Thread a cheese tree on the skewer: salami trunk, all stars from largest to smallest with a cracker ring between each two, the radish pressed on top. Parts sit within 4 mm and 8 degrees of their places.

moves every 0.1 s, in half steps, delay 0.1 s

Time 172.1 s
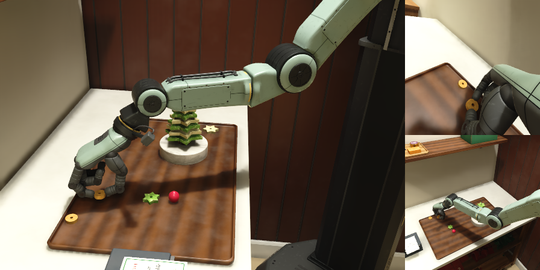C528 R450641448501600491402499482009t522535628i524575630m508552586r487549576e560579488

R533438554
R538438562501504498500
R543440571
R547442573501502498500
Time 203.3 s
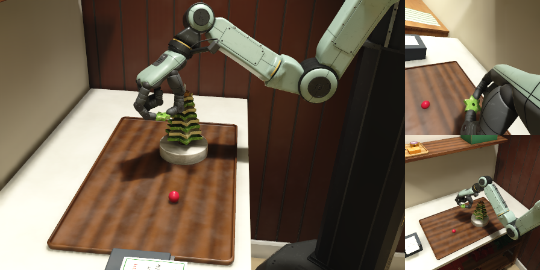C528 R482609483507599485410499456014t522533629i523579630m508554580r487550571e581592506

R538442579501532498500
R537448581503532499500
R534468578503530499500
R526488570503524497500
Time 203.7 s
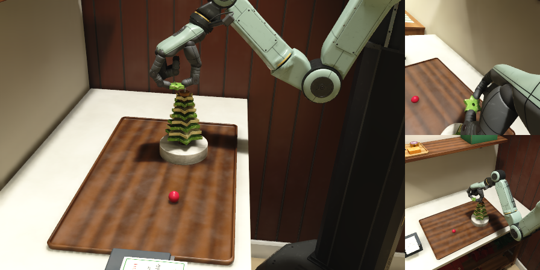C528 R490596500503599483402499479014t522533629i523579630m508554580r487550571e585593510

R516498548503514497500
R509502526501508498500
R502504510
hold
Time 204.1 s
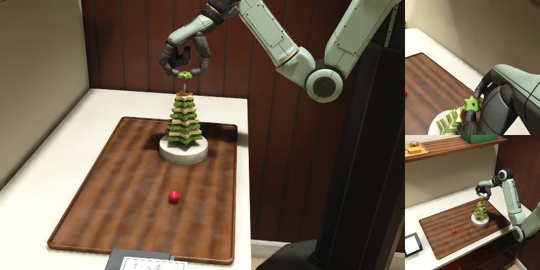C528 R495595511501599484400500492014t522533629i523579630m508554580r487550571e588594512

R500500500503500499500
hold
hold
R500512500
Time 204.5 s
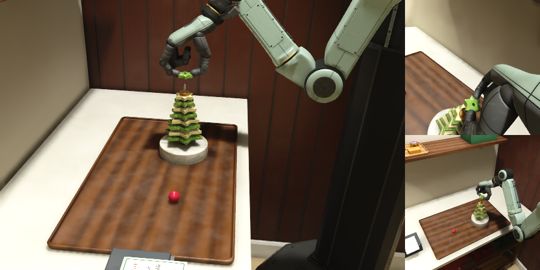C528 R495595511502599485400500492014t522533629i523579630m508554580r487550571e588594512

R502522501
R502524501
R499522502499500502500
R500522500
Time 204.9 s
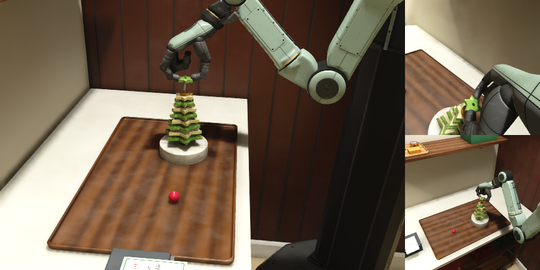C528 R495599511502599485400500492014t522533629i523579630m508554580r487550571e591595512

R500524500
R500524500
R500522500
R500512500
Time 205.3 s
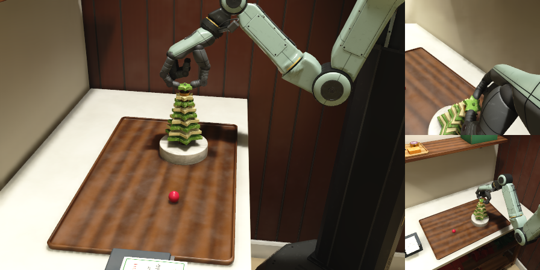C528 R495604512501599484400500492014t522533629i523579630m508554580r487550571e593595511

R500504500
hold
hold
R501498498
R501496498t500501500i500499500
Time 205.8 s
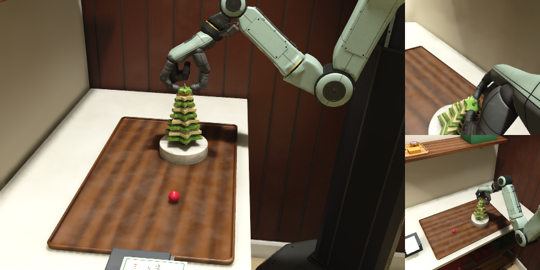C528 R495605512501599484400500492014t522533629i523579630m508554580r487550571e594596511

R500496500t500499500i500501500
R500492500
R499482502500504500500t500499500i500501500
R497472497500508500500t500498500i500501500
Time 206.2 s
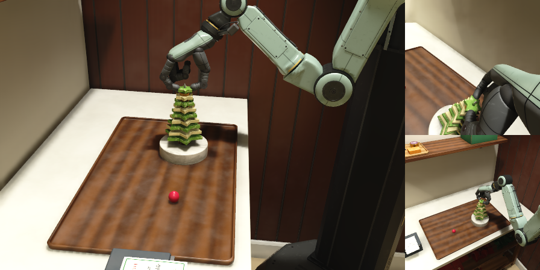C528 R495604512501599484400500492015t522532629i523580631m508554580r487550571e593595511

R489476469500512500500t500496500i499503500
R481490437503516499500t500495500i499506500m500499504r500499503
R480514415m500499506r500499506
R483538408500500500500m500500507r500499506
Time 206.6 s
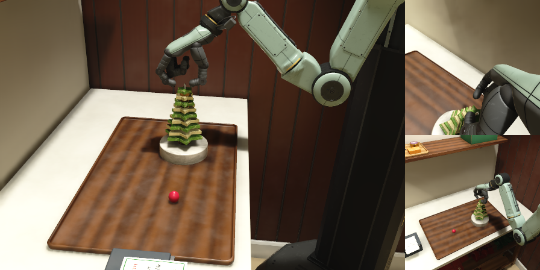C528 R492600505500599485400500501020t522528629i523583631m508553581r487549572e591595509

R490556413497496501500m500500505r500500505
R496564420497496501500m500500504
R503570423497496501500
R507574424497496501500
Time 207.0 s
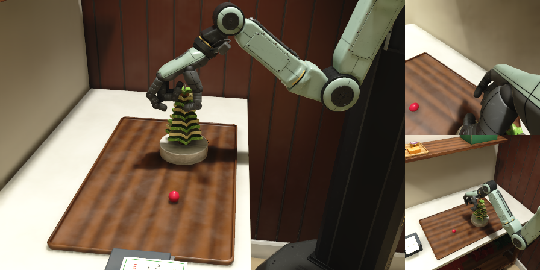C528 R490613484501599485400501499023t522527629i522586631m508552589r487549579e597596503

R510576426
R510574426497498501500
R513576425497496501500
R514574428497496501500
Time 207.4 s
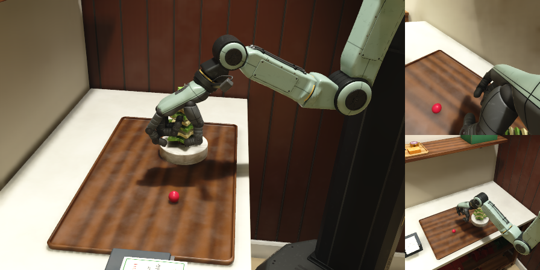C528 R492629467501599484400501497023t522527629i522586631m508553589r487549579e602597501

R513566436497494501500
R510554448497492501500
R506536466
R503520484499496502500
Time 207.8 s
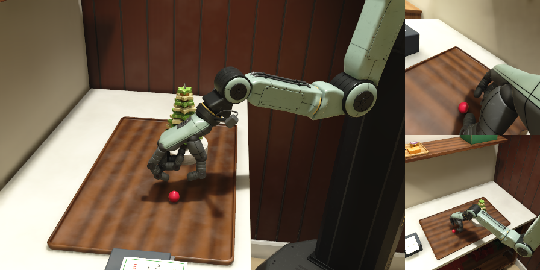C528 R494641455502599483400500493023t522527629i522586631m508553589r487549579e603598500

R502508494
R501502498
hold
hold
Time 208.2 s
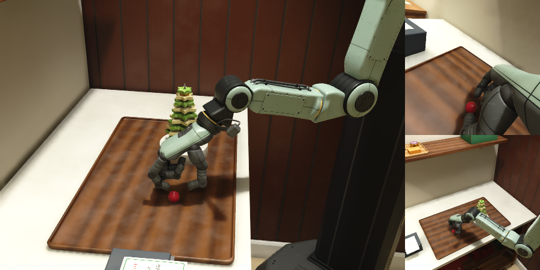C528 R494644452501599483400500491023t522527629i522586631m508553589r487549579e603598499

R489508504
R482516507
R485526504
R493532501
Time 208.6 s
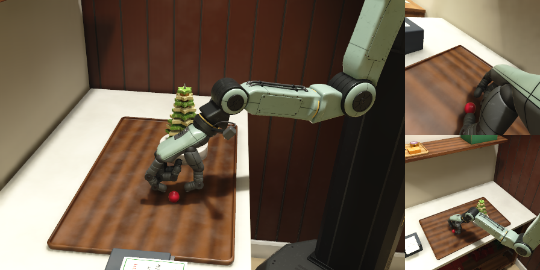C528 R491647453501598483400500491023t522527629i522586631m508553589r487549579e601597499

R500530500
R502520501
R502510501
hold
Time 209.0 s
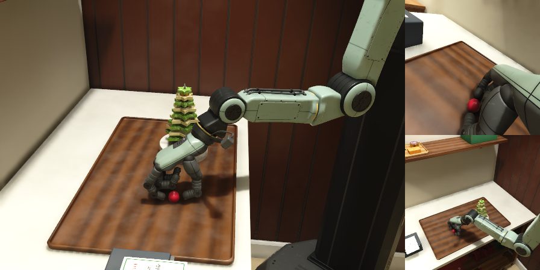C528 R492652453501598483400500491023t522527629i522586631m508553589r487549579e602597499

hold
hold
Rt500504500i501496500
Rt500505500i501495500
Ri501495500
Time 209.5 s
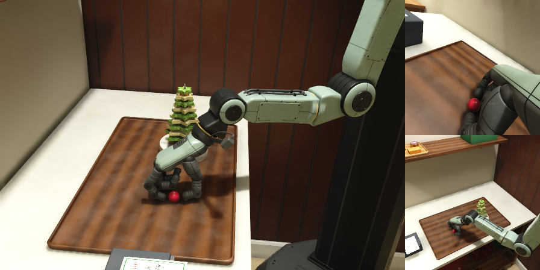C528 R492652453501599483400500491019t522530629i523583631m508553589r487549579e602597499

Ri500495500
Rt500502500i500495500
Ri501495500
Rt500503500i501495500
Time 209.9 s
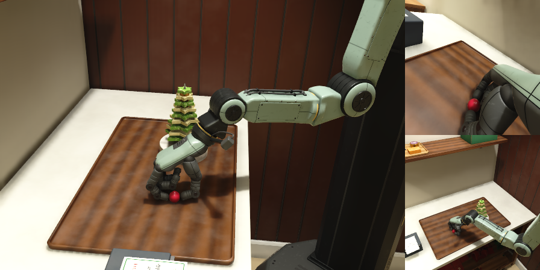C528 R492652453501599483400500491013t522532629i523577631m508553589r487549579e602597499

Rt500503500i501495500
Rt500500499i500499499
Rt500502498i500498498m500500498r500500499
Rt500504498i500497498m500499496r500500496
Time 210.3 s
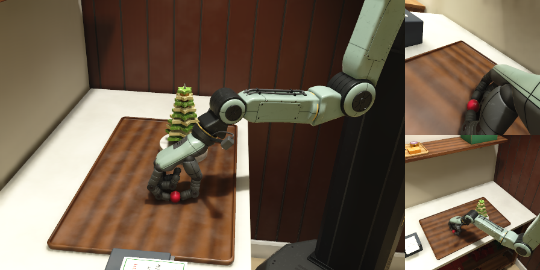C528 R492652453501599483400500491011t522533629i524575631m508553589r487549579e602597499

hold
R500492500i501495498m500500496r500500496
R499478502t500503499m500500496r500500497
R499458508m500500496r500500497
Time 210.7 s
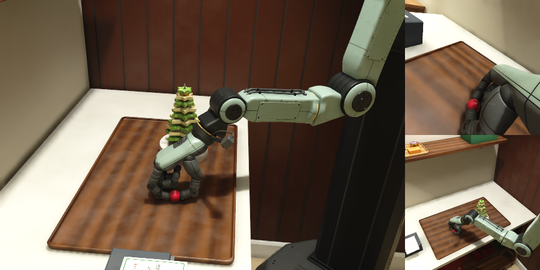C528 R492651453501599483400500491009t522535628i524575630m508552584r487549575e602597499

R498436519m500500496r500500497
R498422534m500500496r500501497
R498416549
R498416560499502497500m500501497r500501497
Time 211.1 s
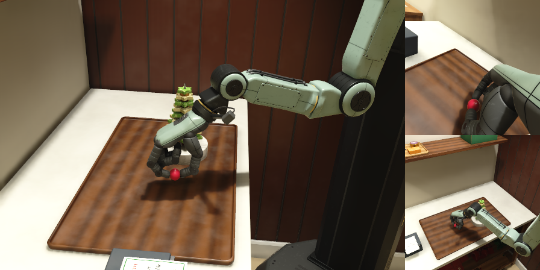C528 R491634460501598483400499491009t522535629i524575630m508552579r487550570e601597500

R499420567
R500426572
R501428574m500501499r499502499
R502428575500498500500
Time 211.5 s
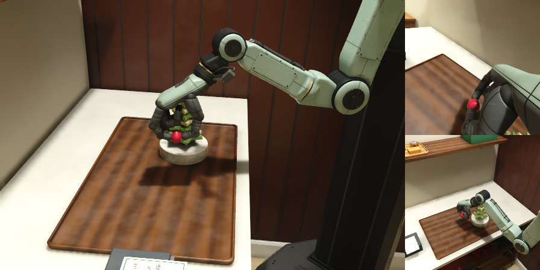C528 R491617476501598482400500492009t522535629i524575630m508553577r487550568e598597503

R504428576
R506428577
R506428577
R505434579
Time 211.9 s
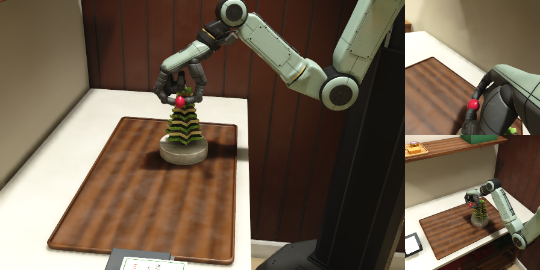C528 R492603490501598482400499492010t522535629i524575630m508554576r486552568e594596505

R504446587
R506464587
R506484581
R507498560503500499500
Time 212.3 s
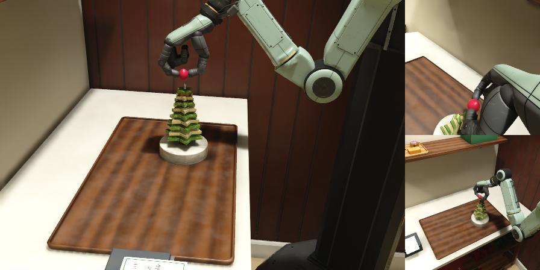C528 R494593511501598482400499491010t522535629i524575630m508554576r486552568e586593513

R503502534
R500502515
R500500504
hold
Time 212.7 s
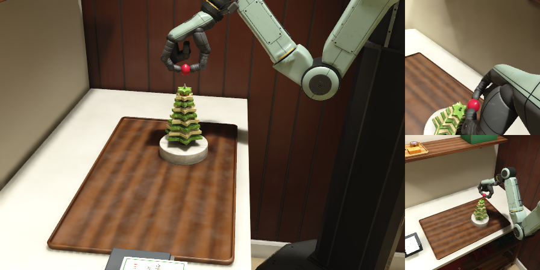C528 R494593516501598483400500491010t522535629i524575630m508554576r486552568e586593514

hold
hold
R500502491t500505498i501493497
R500504485i501492497
R499506482t500506498i501491497
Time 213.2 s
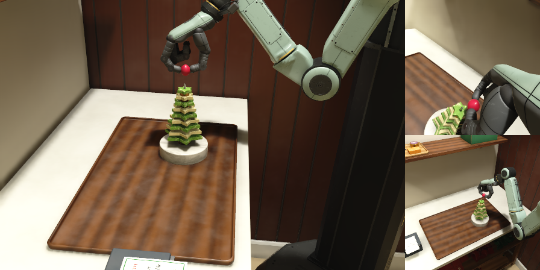C528 R494594514501599483400500492009t522535629i524574630m508554576r486552568e587593514

R499508482
R501512487
R501514492
R500518496
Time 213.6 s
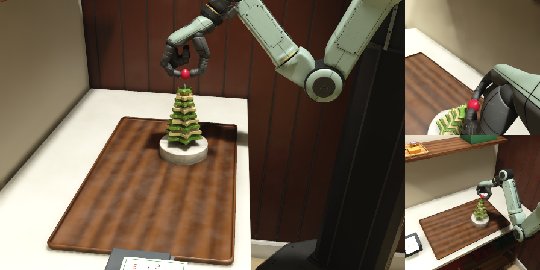C528 R494596511501599483400500492009t522535629i524574631m508554576r486552568e588594513

R501520498
R500518500
R500514500
R500514500
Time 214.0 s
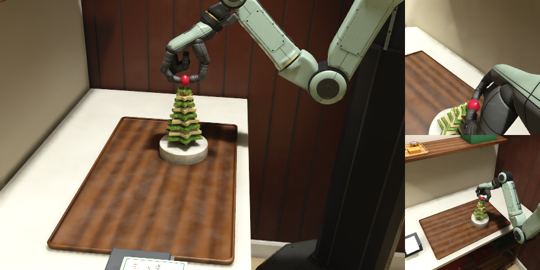C528 R494600511501598483400500492009t522535629i524574631m508554576r486552568e591595512

R502512501
R502510501
R500512500
R500514500
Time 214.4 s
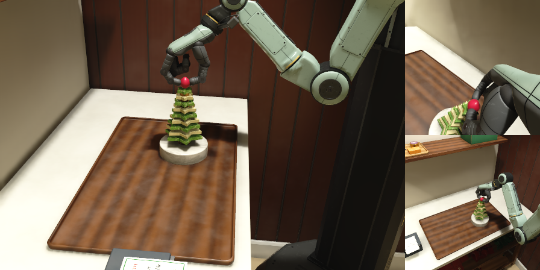C528 R494601511501599483400499492009t522536628i524574630m508554576r486552568e592595512

R500518500
R500520500
R500522500
hold
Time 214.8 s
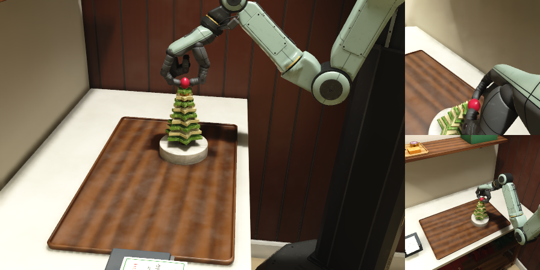C528 R494601511500599483400499492009t522536628i524574630m508554576r486552568e592595511

hold
R500514500
R500508500
R500504500
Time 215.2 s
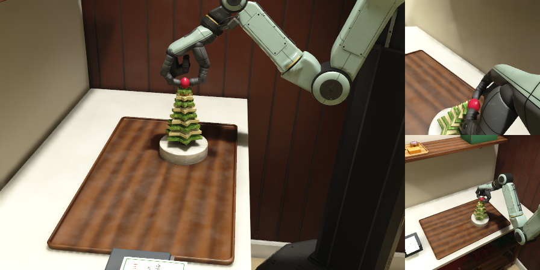C528 R494601511500599483400499492009t522536628i524574630m508554576r486552568e592595511

R500498500
R500496500
R500496500
Rt501507497
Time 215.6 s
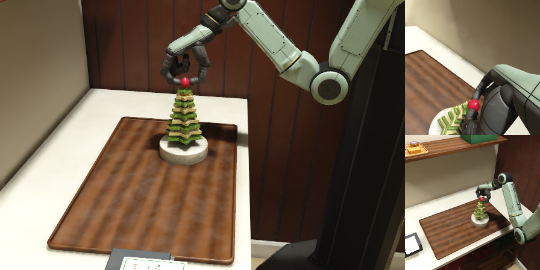C528 R494601511501599483400500492009t522535629i524574631m508554576r486552568e591595512

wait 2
R500496500t501504498i501496498
R500494500t499500500i500499500
R500492500t500499500i500501500
R500490500
R502478501t500499499i500501499
